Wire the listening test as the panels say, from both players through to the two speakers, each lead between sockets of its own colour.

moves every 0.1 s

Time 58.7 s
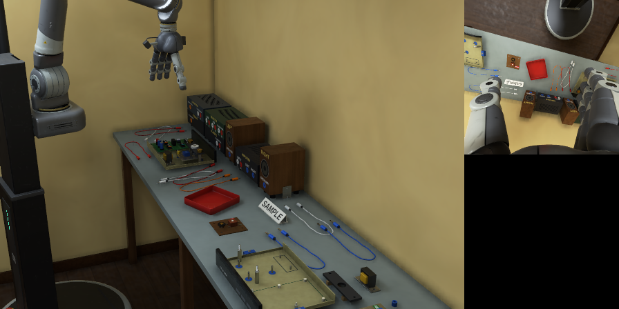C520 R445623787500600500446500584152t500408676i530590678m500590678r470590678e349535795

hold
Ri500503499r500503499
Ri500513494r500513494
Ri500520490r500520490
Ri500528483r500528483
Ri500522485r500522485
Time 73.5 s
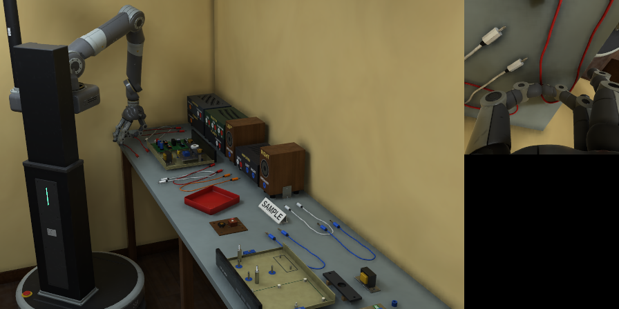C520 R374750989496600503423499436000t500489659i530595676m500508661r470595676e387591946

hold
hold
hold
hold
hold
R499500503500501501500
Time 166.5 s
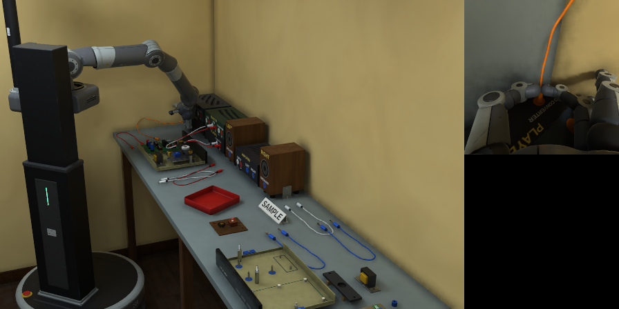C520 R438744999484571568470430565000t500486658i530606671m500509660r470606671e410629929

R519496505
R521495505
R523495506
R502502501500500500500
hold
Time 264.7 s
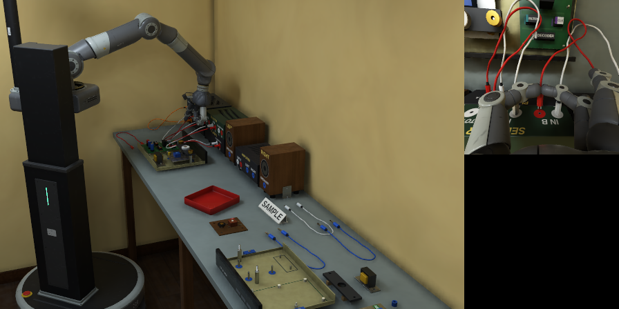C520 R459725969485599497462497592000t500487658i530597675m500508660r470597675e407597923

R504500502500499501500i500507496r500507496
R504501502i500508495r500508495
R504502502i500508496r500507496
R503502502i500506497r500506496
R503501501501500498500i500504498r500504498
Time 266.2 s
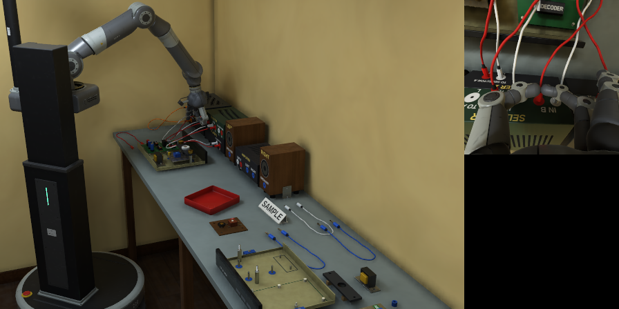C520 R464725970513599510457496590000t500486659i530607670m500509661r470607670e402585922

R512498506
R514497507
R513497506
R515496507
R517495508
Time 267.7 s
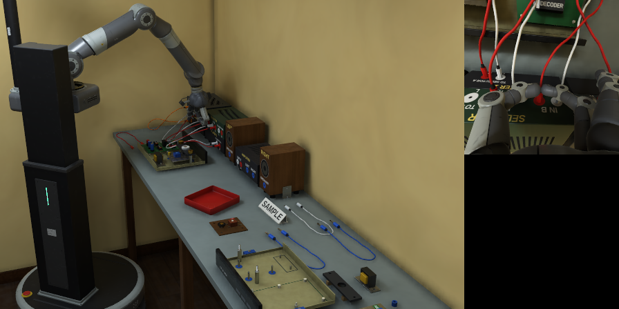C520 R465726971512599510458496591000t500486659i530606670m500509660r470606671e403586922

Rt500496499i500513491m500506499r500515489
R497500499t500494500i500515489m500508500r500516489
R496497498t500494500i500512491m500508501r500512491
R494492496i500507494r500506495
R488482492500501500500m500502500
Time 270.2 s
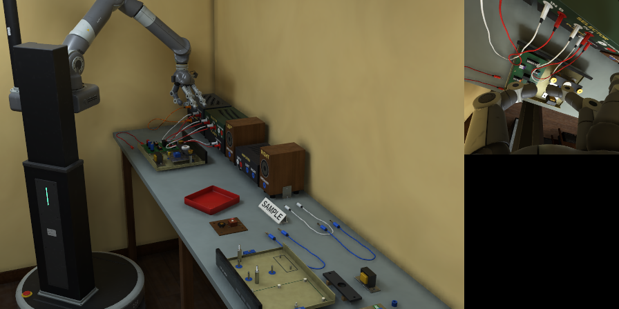C520 R442698958499600493567495426014t500480658i530624657m500518660r470624657e366569945

R500504504501542499500
R501506504500541498500
R502507504500541498500
R503508506500541498500
R505509506500540498500
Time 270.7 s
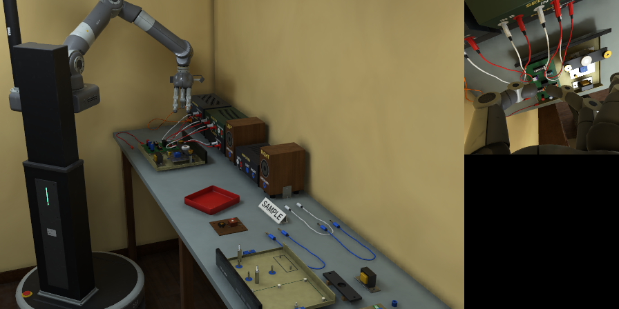C520 R443702961497600495492495400014t500480658i530624657m500518660r470624657e363578954

R506510506499537499500
R506509506499533499500
R506507505500523499500
R504505503500513499500
hold
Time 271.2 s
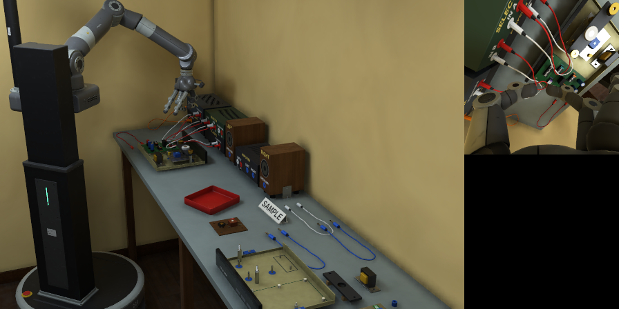C520 R446706963497600495443494418014t500480658i530624657m500518660r470624657e362588960

R500500500500501500500
hold
hold
R500500500 B499500501
B496500506
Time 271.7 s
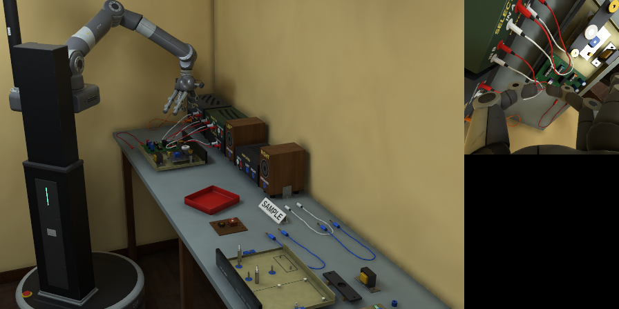C520 R445706964497600495443494418014t500480658i530624657m500518660r470624657e362588960

B489500515
B481500525
R498499499 B473499535
B466499545
B460498553
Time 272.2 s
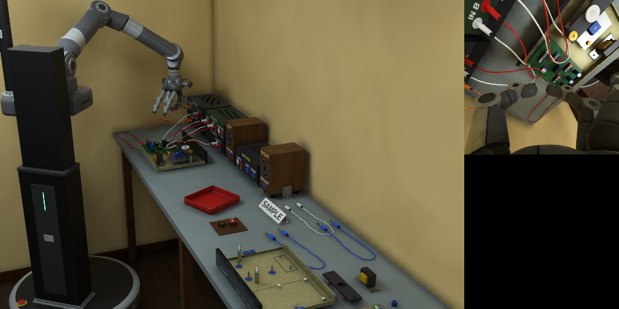C520 R427706966497600495453494412014t500480658i530624657m500518660r470624657e348588953

R500499500 B454498560
B450497566
B446496572
R499500500 B443496575
B441496575
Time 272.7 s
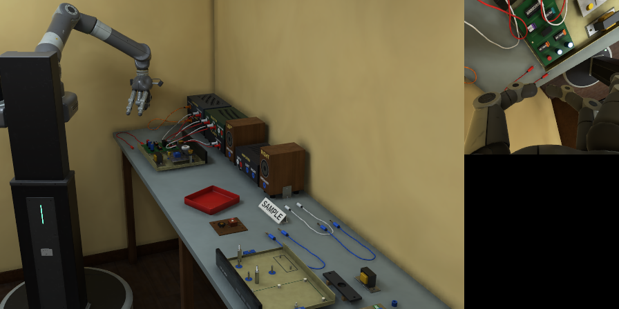C520 R389706963499600494479494402014t500480658i530624657m500518660r470624657e317588930

B441496577
B442496578
B444496575
B446496571
B450496566
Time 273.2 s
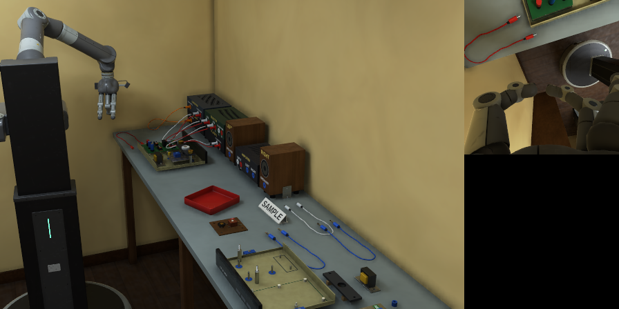C520 R351706948501600494508494400014t500480658i530624657m500518660r470624657e291588895

B455497559
B460497550
B466498542
R501500500 B474498534
B482499524
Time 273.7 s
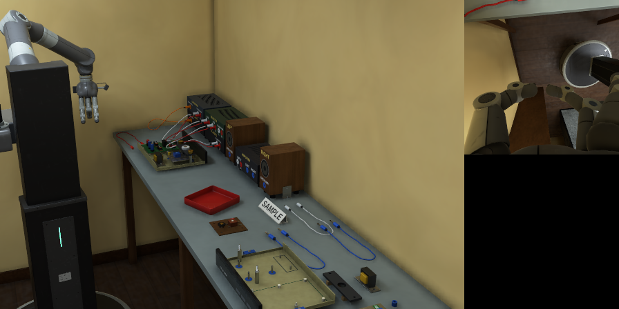C520 R331706933501600495525495403014t500480658i530624657m500518660r470624657e280588869

B489499514
R502501501 B494499504
B491499493
B480499478
R501499499 B467500461
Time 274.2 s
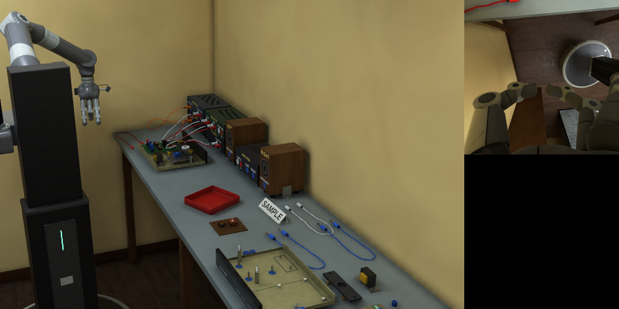C520 R338706927502600494523494403014t500480658i530624657m500518660r470624657e283588863

B456501445
R503499499 B447503433
R501500499 B441504426
B438504424
R500499499 B438505426
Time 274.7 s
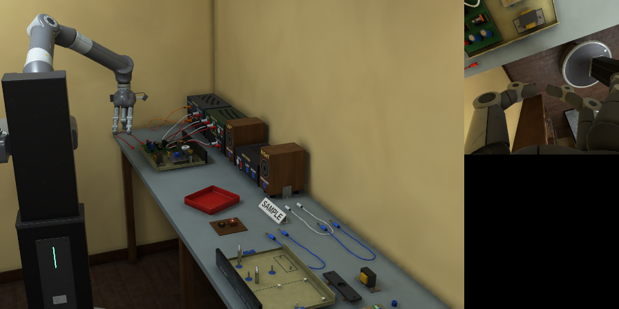C520 R387706890500600494499494400014t500480658i530624657m500518660r470624657e316588844

B441505427
B446504435
B454503447
R498500501 B464503458
R498500501 B476502472
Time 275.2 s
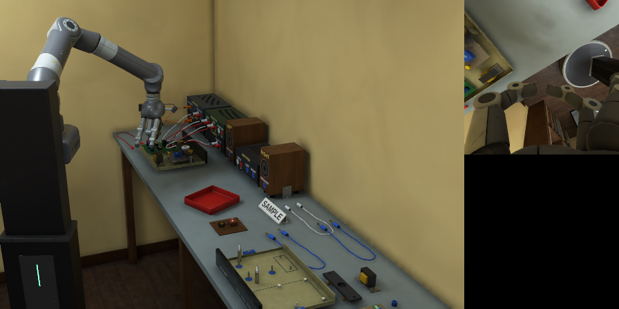C520 R421706851498600495477495403014t500480658i530624657m500518660r470624657e344588819

R499501502 B488502489
R497501503 B498501497
B503501492
B504501481
R503500499 B505501471
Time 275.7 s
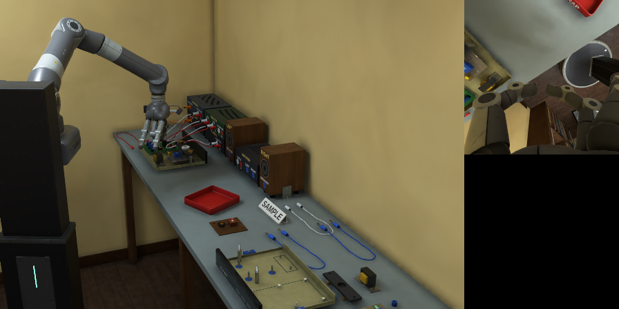C520 R427706848499600495473494404014t500480658i530624657m500518660r470624657e348588817

B506501462
B507501454
R500500500 B509501447
B510501441
R501500499 B511501434
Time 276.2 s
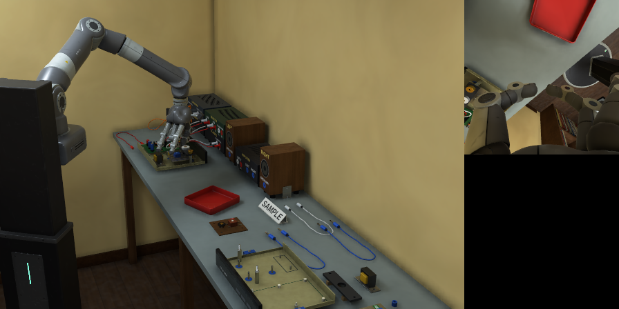C520 R451706833498600495455494411014t500480658i530624657m500518660r470624657e367588818

B512501428
B512500423
B513500419
B514500417
B514500415
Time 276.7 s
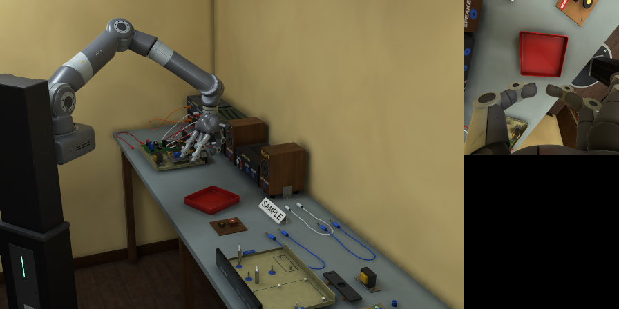C520 R482706804496600496432494427014t500480658i530624657m500518660r470624657e396588813

B514500414
B514500415
R500500499 B514500416
B513500418
B513500422
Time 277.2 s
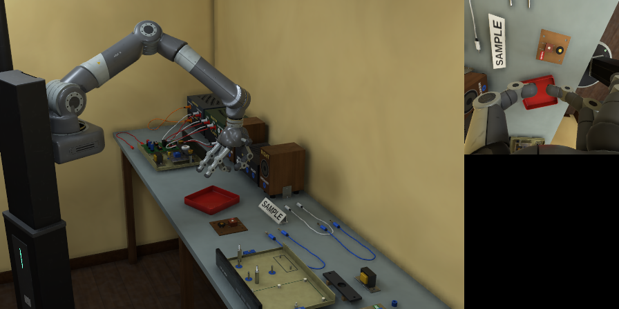C520 R504706765495600497413494451014t500480658i530624657m500518660r470624657e425588799

B512500427
B511500432
B510500438
R500499501 B510500446
B508501455
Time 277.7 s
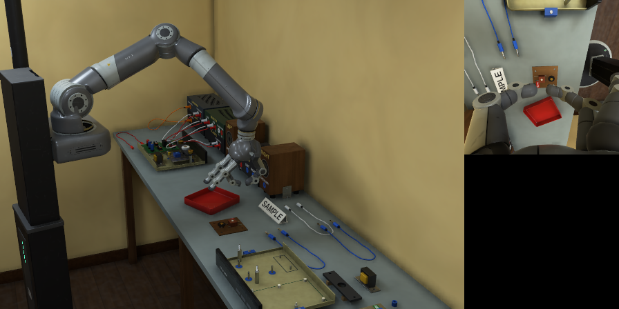C520 R512706733495600499404494471014t500480658i530624657m500518660r470624657e443588783

B506501463
B505501472
B504501482
R500500502 B502501491
hold
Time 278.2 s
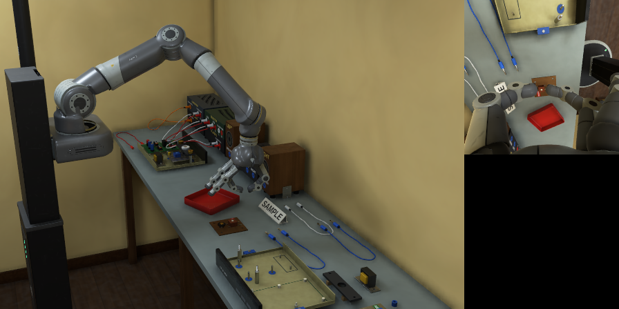C520 R513706721494600499402494479014t500480658i530624657m500518660r470624657e449588775

hold
R500500500
hold
hold
hold
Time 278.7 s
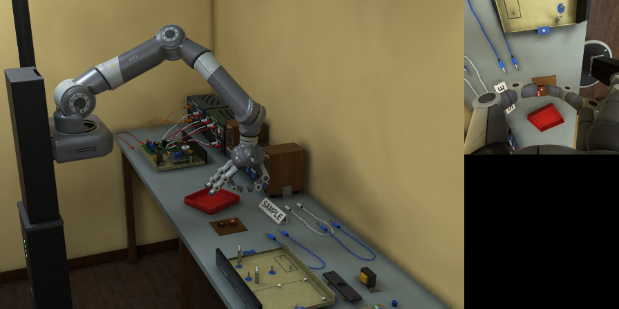C520 R513706722495600499402494479014t500480658i530624657m500518660r470624657e449588776

hold
R503498501 B500500500
R507498502
R515509503
R522525504
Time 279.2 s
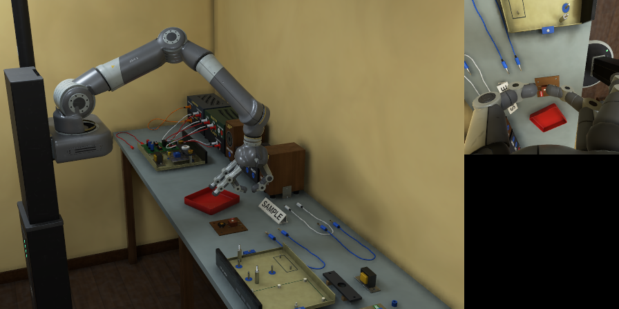C520 R517708723494600499402494479014t500480658i530625657m500518660r470624657e451590775

R528543503500499501500
R531554504
R529558503500499500500
R526555503
R521544503
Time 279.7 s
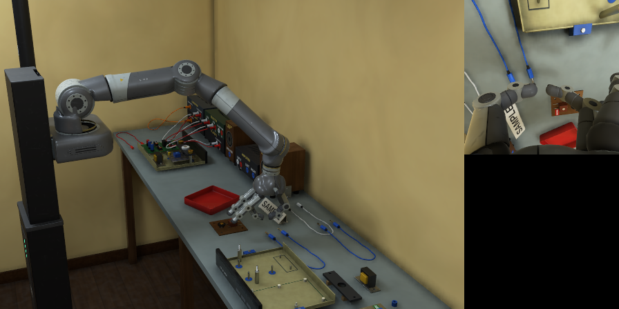C520 R532737725492600499403492477014t500480658i530624657m500518660r470624657e461617767

R516532502
R510518501
R505509500
R503503501
hold
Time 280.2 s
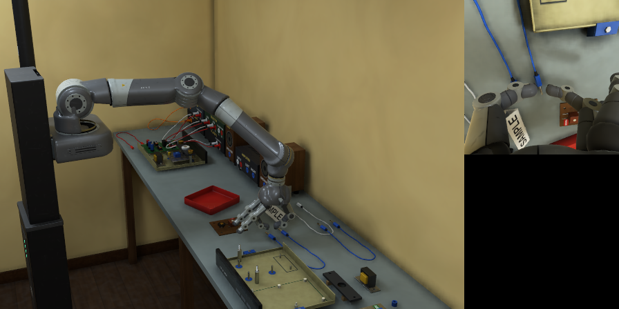C520 R537744726493600499403493477014t500480658i530625657m500518660r470624657e463627763

R500500500
hold
hold
hold
R502501498
R504504496
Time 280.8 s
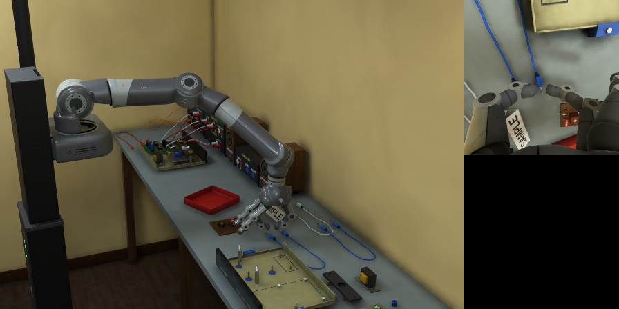C520 R537745725493600499403493477014t500480658i530625657m500518660r470624657e463628763

R505510494500499500500
R505515494
R505518495
R504518496t500505500m500496500
R502514498t500506500m500495500
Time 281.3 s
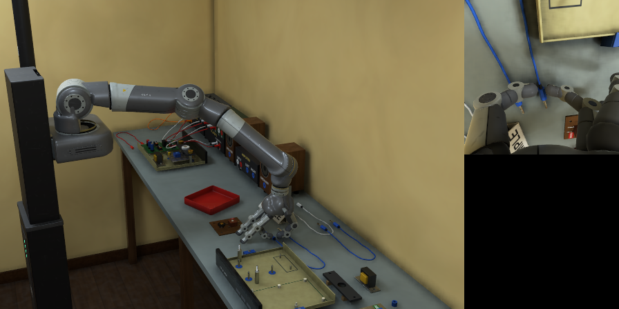C520 R540753723493600499403493476011t500482658i530625657m500516660r470624657e464636757

R501508499m500495500
R500503500t500504500m500495500
Rt500503500m500495500
R500500500t500498500m500498500
Rt500500499i500499502m500498498r500499501
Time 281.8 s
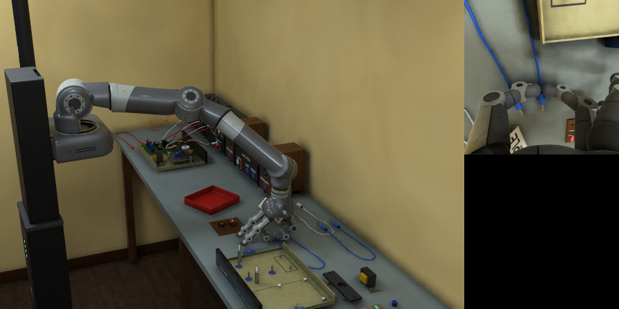C520 R540755722493600499403493476001t500486658i530625657m500510660r470624657e464638756

R500499500t500501498i500495504m500497497r500493506
R500497500t500504498i500493506m500495497
R500493500i500492506r500492506
R499490500i500492506m500496499r500492506
R500486500i500492506r500492506
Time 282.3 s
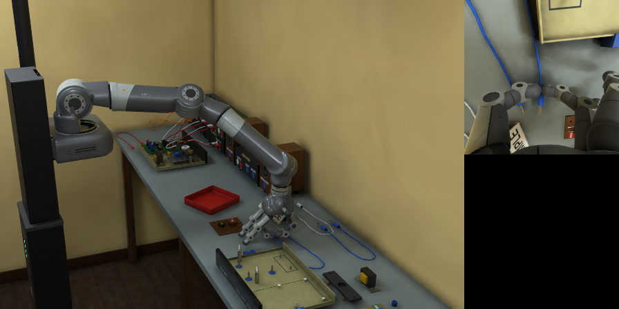C520 R540751722494600499403493476000t500487657i530615665m500509659r470614665e464636757

R500484500i500492505m500495498r500492505
R500486500t500503499i500492505r500492505
R500490500i500492505r500492505
R500495500499500501500i500492505m500495497r500492505
Rt500504498i500492504m500494497r500492505
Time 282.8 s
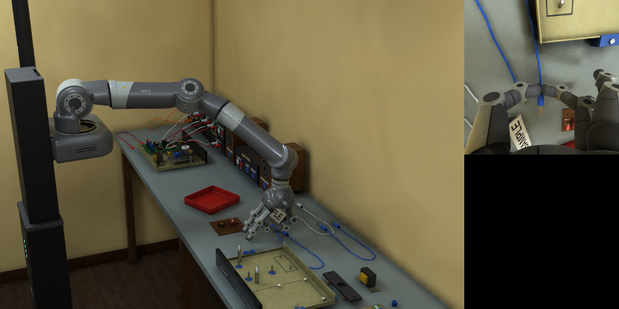C520 R540746722493600498403493476000t500487657i530603672m500509660r470602673e464631758

R500500501i500491504r500494503
Ri500493503
R500499500m500493496
R500493500r500498501
R500483500501497500500t500505498i500499501r500497501
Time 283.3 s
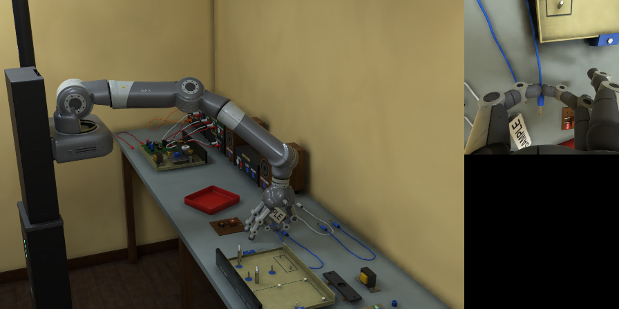C520 R540744722493600498403492476000t500487657i530595676m500509660r470597676e464631759

R501466501500489500500
R502450501500479500500m500492496
R504437503500467500500t500505497m500491495
R505430503500458500500t500506497m500490495
R505426503500453500500t500507496m500489493
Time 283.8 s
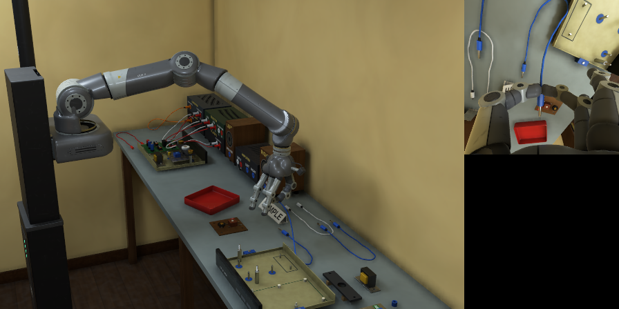C520 R542713724496600495432494427000t500488658i530595676m500509660r470594676e461608762

R505426503500452500500e486451499
R506426504500452500500
R506428504499452500500
R506427503499452500500
R505427503499452498500
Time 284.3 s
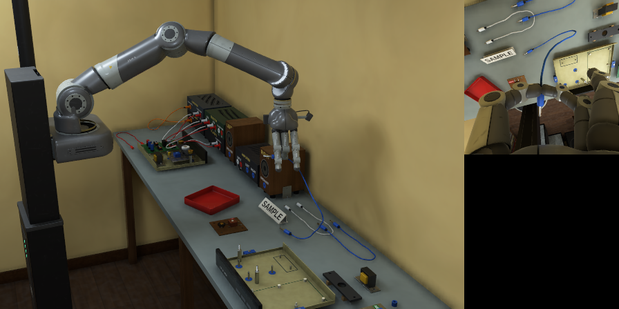C520 R545672725504600493517492402000t500488658i530595676m500509660r470594676e452582759

R505428503498453496500
R505428504497452495500
R505427504496452495500
R504428503495453494500
R502431502494454495500
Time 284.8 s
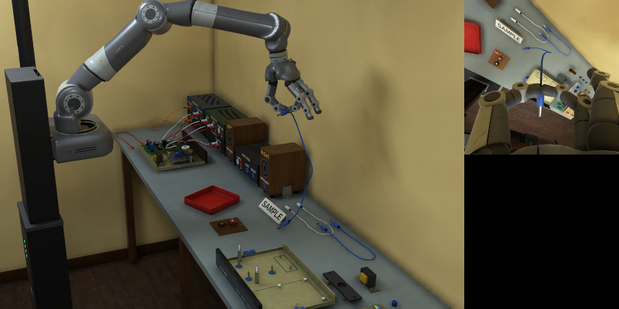C520 R548632727520598496586481454000t500488658i530595676m500509660r470594676e438562751

R501435502493455497500
R499445504493455499500
R497458506493455500500
R493474510493454500500
R489488515492454501500
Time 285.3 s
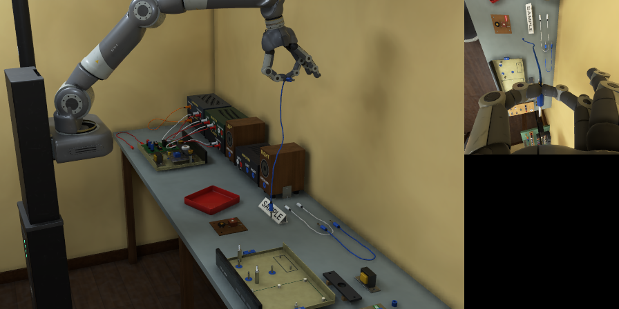C520 R546609731523597502589478539000t500488658i530595676m500509660r470594676e433557743

R486497521492454501500
R484499525493453502500
R479500529493453503500
R476500533494453504500
R472500539495452506500
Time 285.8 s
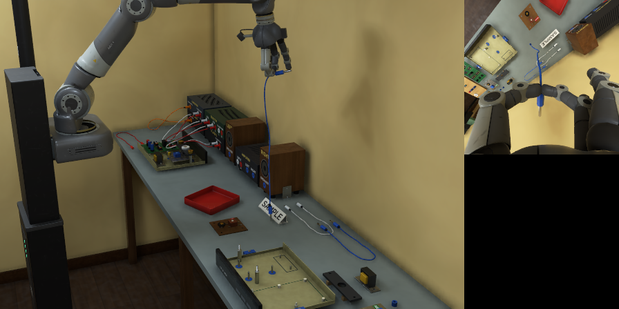C520 R534608747514599507524490597000t500488658i530595676m500509660r470594676e427551744

R470500543495453506500
R467500548497458506500
R463500553498465506500
R460499557498478506500
R458500560499490505500
